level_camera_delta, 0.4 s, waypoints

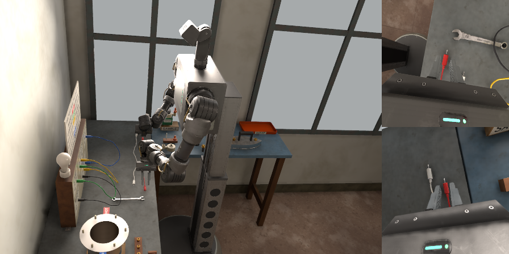R -178 1272 1902, -8 83 55, 99 0 15, 22. L -104 1272 1421, 7 89 -45, -99 0 -15, 22. Base. Camera 1317, 6 52 85, 99 -12 0

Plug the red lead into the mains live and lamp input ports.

R499528498501500501500 L498527500499500500500
